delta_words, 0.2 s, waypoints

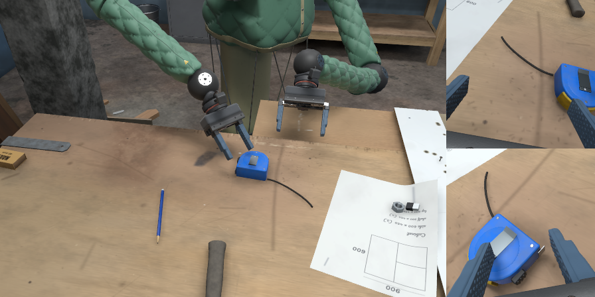R 35 657 830, 47 63 -62, -80 -1 -60, 62. L 208 632 890, -18 56 -81, -98 1 22, 110. Camera 732, -1 62 79, 100 1 0

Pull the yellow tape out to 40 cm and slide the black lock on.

R left 22 down 15 near 13 tipnear 1 ccw 25 tipright 2 close 15 L left 117 down 18 near 12 tipaway 0
